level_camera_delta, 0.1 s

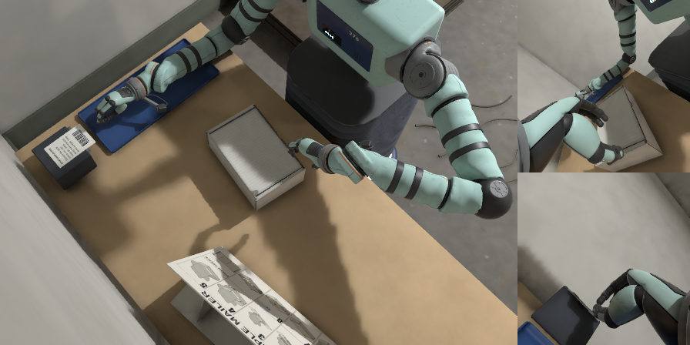R -418 1309 727, -66 46 -60, -34 -89 -31, 0, tips 13 33 101, 14 45 102, 5 36 61. L 121 1212 571, -11 99 9, 79 14 -60, 44, tips 13 -11 105, 18 -68 105, 4 -67 106. Base. Camera 2194, 1 92 40, 100 -1 0

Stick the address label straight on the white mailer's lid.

R488506488500500500511t500490503i498512504m500500502 L500500500500500500501t500500500i500500500m500500500 B500500500
